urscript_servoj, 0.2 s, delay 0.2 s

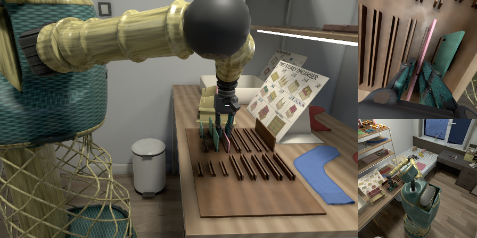R joints 104 46 61 119 90 70 -12, 635 -165 49, 0 -1 -100, -99 13 0, 22. Torso joints 604. Base. Camera 299 -1028 460, 17 91 -37, 98 -18 1
servoj([1.8214, 0.8016, 1.0713, 2.0700, 1.5705, 1.2149, -0.2122])
rq_move(205)
set_torso([0.604])
set_base([0.000, 0.000, 0.0000])

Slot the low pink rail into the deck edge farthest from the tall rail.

servoj([1.8211, 0.8011, 1.0713, 2.0700, 1.5700, 1.2137, -0.2114])
rq_move(255)
set_base([0.000, 0.000, -0.0004])
